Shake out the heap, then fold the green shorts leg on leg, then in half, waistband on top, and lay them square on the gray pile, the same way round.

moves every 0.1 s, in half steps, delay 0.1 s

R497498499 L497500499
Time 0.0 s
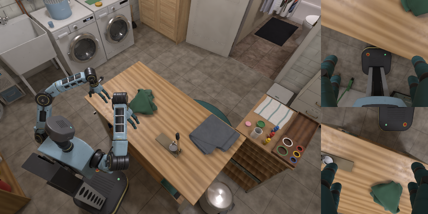C555 R449747399500600500408500539112t519434631i519566631m481566631r481434631e448728332 L392768461500600500592500461112t519566631i519434631m481434631r481566631e324731432

B504502495
B513508483
B526515465
B538521449
B547525437
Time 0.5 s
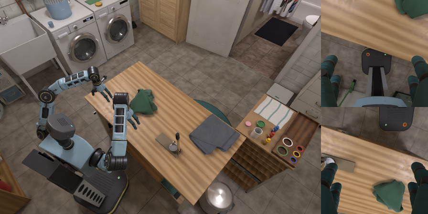C555 R451746401500600501412499547112t519434631i519566631m481566631r481434631e444728335 L400767468500600500588500453112t519566631i519434631m481434631r481566631e330731445

B553528430
B555528428
B552527432
B545524441
B535519453
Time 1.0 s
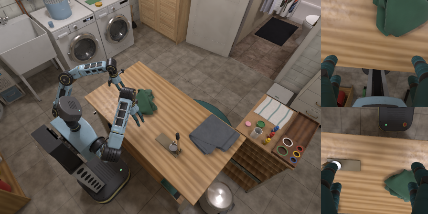C555 R459747408500600500426500567112t519434631i519566631m481566631r481434631e436728344 L425768485500600500575500433112t519566631i519434631m481434631r481566631e351731478

R494498492 B522512469
hold
L496496491
hold
hold
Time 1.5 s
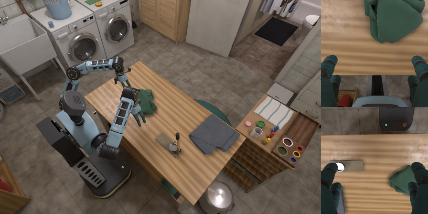C555 R461746407500600501429499571112t519434631i519566631m481566631r481434631e434728345 L431767485500600500571500429112t519566631i519434631m481434631r481566631e357731484

hold
hold
hold
hold
hold
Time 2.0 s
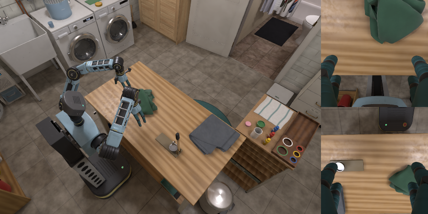C555 R461747407500600500429499571112t519434631i519566631m481566631r481434631e435728345 L431768486500600500571500429112t519566631i519434631m481434631r481566631e357731484

hold
hold
R503498503499496498500
R508498503499490494500e515504504
R518498505500484489500e527508505
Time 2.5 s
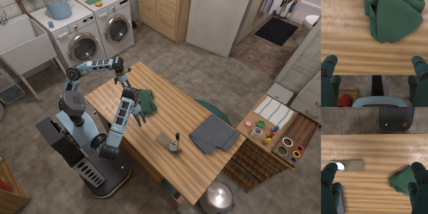C555 R462746408501600500428500569112t519434631i519566631m481566631r481434631e435728346 L431768486500600500571500429112t519566631i519434631m481434631r481566631e357731484

R526498508500478485500e528510505
R538496511500472480500
R543494513498466477500
R548494513499462474500
R547494512498462472500
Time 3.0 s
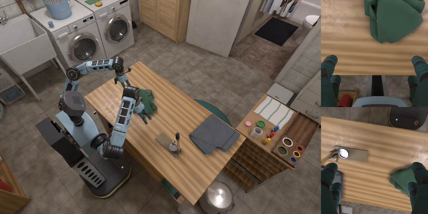C555 R470746410514599501416511554112t519434631i519566631m481566631r481434631e440729347 L431768486500600500571500429112t519566631i519434631m481434631r481566631e357731484

R547494512498460472500
R546492510498460472500
R544492509498460472500
R543492507498462472500
R541492508494462472500
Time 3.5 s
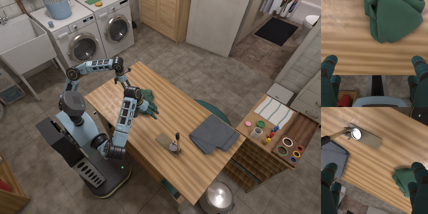C555 R481745412531595506408528529112t519434631i519566631m481566631r481434631e442731346 L431768486500600500571500429112t519566631i519434631m481434631r481566631e357731484

R540490506490462474500
R540490506484462474500
R539488504482464475500
R537488503480464476500
R537488503480464476500
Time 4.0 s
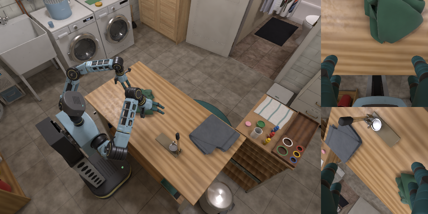C555 R490743413545589507411545500112t519434631i519566631m481566631r481434631e444732346 L431768486500600500571500429112t519566631i519434631m481434631r481566631e357731484

R537486503482464475500
R536486501481464473500
R534486502481464473500e513510494
R533486500479464474500e515512493
R533484500480464476500
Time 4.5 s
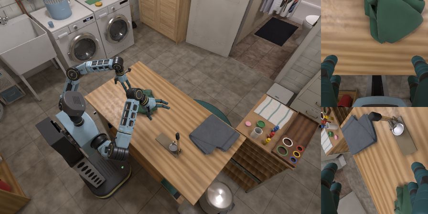C555 R497740413557582508422557474112t519434631i519566631m481566631r481434631e445733346 L431768486500600500571500429112t519566631i519434631m481434631r481566631e357731484

R533484500480464476500
R533484500480464476500
R533486500480464476500
R534486498480466476500
R534486498479466474500
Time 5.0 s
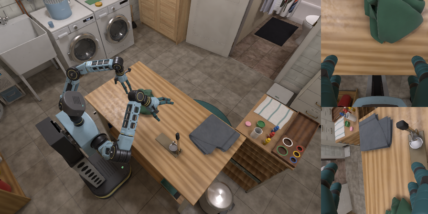C555 R506737414568572514444562445112t519434631i519566631m481566631r481434631e448736344 L431768486500600500571500429112t519566631i519434631m481434631r481566631e357731484

R534486498476468476500
R533486500471472476500
R533486500468474477500
R533486500467476475500
R532486499467476475500
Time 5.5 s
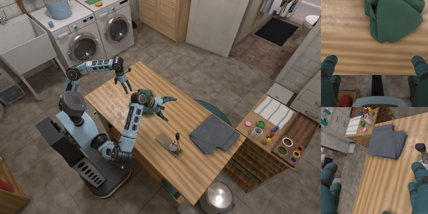C555 R514734413576564515468556424112t519434631i519566631m481566631r481434631e449737343 L431768486500600500571500429112t519566631i519434631m481434631r481566631e357731484

R532486499467476475500
R532486499467476475500
R532486499467476475500
R532486499467476475500
R531488497467476475500
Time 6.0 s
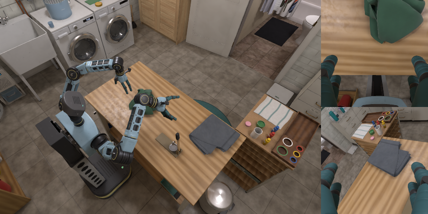C555 R521732413582555514488542410112t519434631i519566631m481566631r481434631e450737343 L431768486500600500571500429112t519566631i519434631m481434631r481566631e357731484

R533488496467476475500
R533486496467476475500e515516493
R533486496468476477500
R531486497468476477500
R527486497470478478500
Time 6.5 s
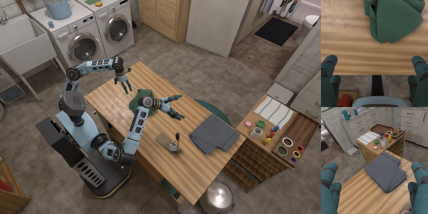C555 R528729412588545517509519402112t519434631i519566631m481566631r481434631e452740342 L431768486500600500571500429112t519566631i519434631m481434631r481566631e357731484

R523488496474480481500
R516490497480484485500
R512494497484488490500
hold
hold
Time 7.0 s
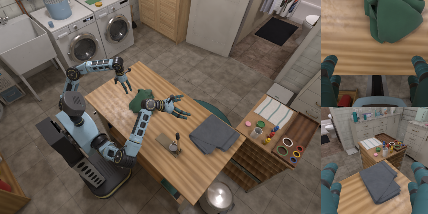C555 R533728412590538521523501403112t519434631i519566631m481566631r481434631e453742340 L431768486500600500571500429112t519566631i519434631m481434631r481566631e357731484

R498496501499500498500
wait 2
R496498500
hold
Lt500494500i500506500m500506500r500494500
L502500495500506500500t500488500i500512500m500512500r500488500
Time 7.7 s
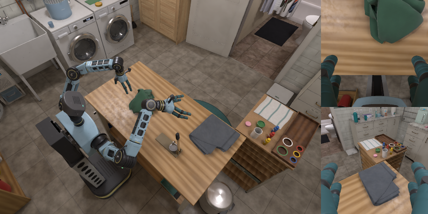C555 R534727412590538521523500403112t519434631i519566631m481566631r481434631e453742340 L431768486500600500571500429112t519566631i519434631m481434631r481566631e357731484

L509500491500512500500t500488500i500512500m500512500r500488500
L519504485500520500500t500489500i500511500m500511500r500489500
L528510479500528500500t500489500i500511500m500511500r500489500
L536520473499536498500t500489500i500511500m500511500r500489500
L541530468499544498500t500489500i500511500m500511500r500489500
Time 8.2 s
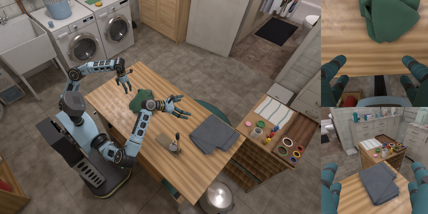C555 R534727412590538521523500403112t519434631i519566631m481566631r481434631e453742340 L435769484499600500562500422080t519547631i519451631m481451631r481549631e362733483

L543542469499548498500t500489500i500511500m500511500r500489500
L543552469499550498500t500496500i500510500m500510500r500490500
L540562471500550500500t500496500i500504500m500504500r500496500
L538568472499550498500t500499500
L535574475499550498500t500493499i500507499m500507499r500493499e530526499
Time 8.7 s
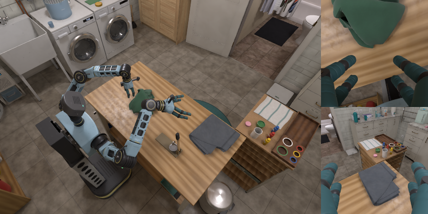C555 R534727412590538521523500403112t519434631i519566631m481566631r481434631e453742340 L443777478499600500536500407057t519537631i519464632m481464632r481536631e368737482

L531580477499550498500t500499500i500501500m500501500r500499500e529528502
L528584479501548497500t500494499i500509499m500509499r500491499
L525586482501546497500t500502500i500499500m500499500r500501500
L519584485499532498500
L515582489
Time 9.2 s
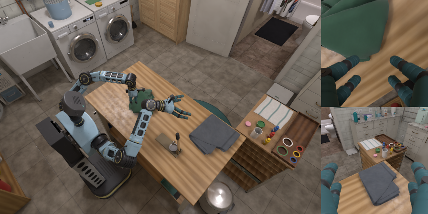C555 R534727412590538521523500403112t519434631i519566631m481566631r481434631e453742340 L451794473500600500501500400046t519531631i519469631m481469631r481531631e374743483

L509572491500506500500
L506556495
L501534497
hold
hold
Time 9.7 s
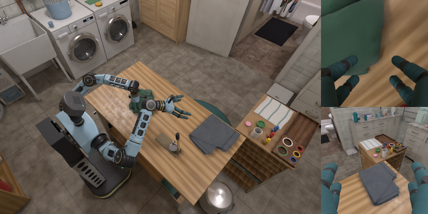C555 R534727412590538521523500403112t519434631i519566631m481566631r481434631e453742340 L453808472499600500494500400052t519534631i519466631m481466631r481534631e378748484

hold
L497500499
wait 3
L496498500
L494498501
hold
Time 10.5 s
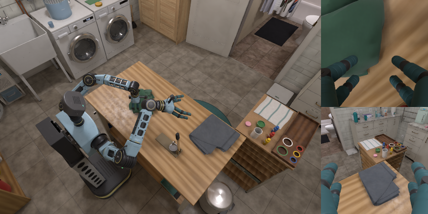C555 R534727412590538521523500403112t519434631i519566631m481566631r481434631e453742340 L453808471500600500494500400052t519534631i519466631m481466631r481534631e378748484

hold
hold
L497506499
L497514499
L498524501
L498532501
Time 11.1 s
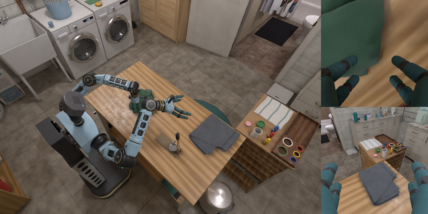C555 R534727412590538521523500403112t519434631i519566631m481566631r481434631e453742340 L453809471500600500494500400052t519534631i519466631m481466631r481534631e378748485

L498542501499500498500e505510502
L498552501
L500558500
L500560500
L499554498
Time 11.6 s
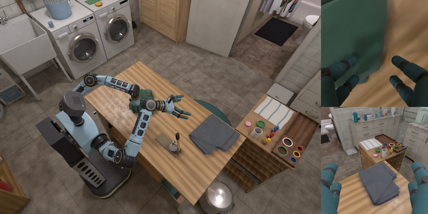C555 R534727412590538521523500403112t519434631i519566631m481566631r481434631e453742340 L453818472500600500494500400052t519534631i519466631m481466631r481534631e379751486

L497546499
L497536499
L498526501
L498518501
hold
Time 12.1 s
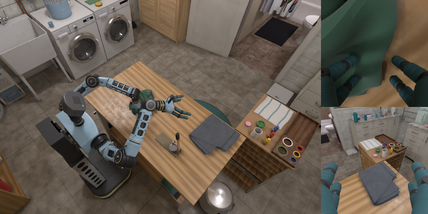C555 R533727412590538521523500403112t519434631i519566631m481566631r481434631e453742340 L454827472500600500494500400052t519534631i519466631m481466631r481534631e380754487

hold
hold
hold
Lt500495500i500505500m500505500r500495500
hold
Lt500495500m500505500r500495500
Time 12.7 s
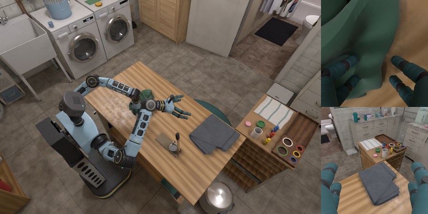C555 R533727412590538521523500403112t519434631i519566631m481566631r481434631e453742340 L454828472501600501494501400047t519531631i519468631m481468631r481531631e380754487

Lt500495500i500505501m500505500r500495500
Lt500495500m500505500r500495500
Lt500495500m500505500r500495500
Lt500495500i500505500m500505500r500495500
Lt500495500i500505500m500505500r500495500
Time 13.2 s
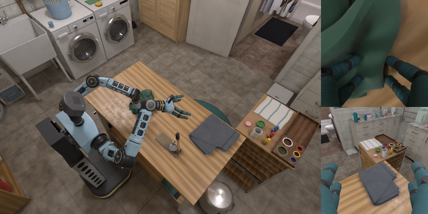C555 R533727412590538521523500403112t519434631i519566631m481566631r481434631e453742340 L454828472501600501494501400038t519524631i519470631m481472631r481525631e380754487

Lt500495500i500505500m500505500r500495500
Lt500495500i500505500m500505500r500495500
Lt500495500i500505500m500505500r500495500
Lt500495500i500505500m500506500r500495500
Lt500495500i500499500m500506500r500495500
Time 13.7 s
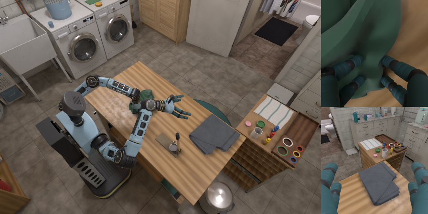C555 R533727412590538521523500403112t519434631i519566631m481566631r481434631e453742340 L454828472501600501494501400026t519517631i519474631m481477631r481518631e380754487

Lt500495500i500499500m500506500r500495500
Lt500495500m500506499r500495500
Lt500495500m500507499r500495500
Lt500494500r500495500
Lt500494500m500506500r500494500
Lt500494500m500506500r500494500
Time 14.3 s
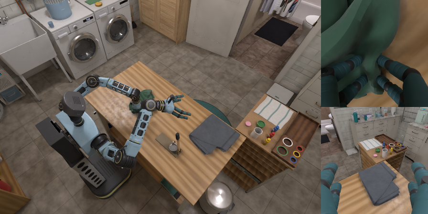C555 R533727412590538521523500403112t519434631i519566631m481566631r481434631e453742340 L454828472501600500494500400020t519510632i519474631m481482632r481511631e380754487

Lt500493499m500507499r500494499
Lt500493499i500499501m500508499r500494500
Lt500497499m500504499r500494500
Lt500492496i500508498m500512495r500492496
Lt500483490i500524492m500527487r500478486
Lt500475485i500536485m500538477r500468476
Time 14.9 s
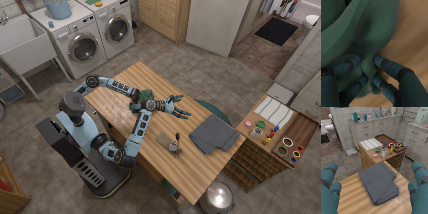C555 R533727412590538521523500403112t519434631i519566631m481566631r481434631e453742340 L454828472501600500494500400012t519503631i519475630m481484632r481503631e380754487

Lt500477484i500535483m500540474r500467473
Lt500479486i500531485r500467474
Li500530485
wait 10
L496490502499500498500
L495472502500500496500
L494446507499500492500
